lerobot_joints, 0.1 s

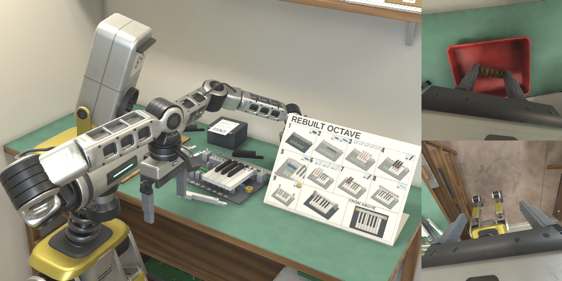R joints 139 35 -99 106 -46 98 -109, 322 -112 341, 0 0 -100, 0 -100 0, 110. L joints 27 93 -51 57 97 -59 35, 287 753 24, 9 24 -97, 93 -37 0, 52. Torso joints 410. Base. Camera 934 -967 1033, -45 77 -46, 86 52 2
{"right_j1.pos": 139.4, "right_j2.pos": 35.0, "right_j3.pos": -98.8, "right_j4.pos": 106.3, "right_j5.pos": -45.8, "right_j6.pos": 98.1, "right_j7.pos": -108.6, "right_grip.pos": 100, "left_j1.pos": 26.9, "left_j2.pos": 93.3, "left_j3.pos": -51.0, "left_j4.pos": 57.2, "left_j5.pos": 97.2, "left_j6.pos": -59.0, "left_j7.pos": 34.7, "left_grip.pos": 47, "t1.pos": 409.7, "forward.pos": 0.0, "left.pos": 0.0, "turn_left.pos": 0.0}

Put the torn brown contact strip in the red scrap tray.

{"right_j1.pos": 139.4, "right_j2.pos": 35.0, "right_j3.pos": -98.8, "right_j4.pos": 106.3, "right_j5.pos": -45.8, "right_j6.pos": 98.1, "right_j7.pos": -108.6, "right_grip.pos": 100, "left_j1.pos": 27.0, "left_j2.pos": 93.1, "left_j3.pos": -50.8, "left_j4.pos": 57.0, "left_j5.pos": 96.8, "left_j6.pos": -59.3, "left_j7.pos": 35.2, "left_grip.pos": 45, "t1.pos": 409.7, "forward.pos": 0.0, "left.pos": 0.0, "turn_left.pos": 0.0}
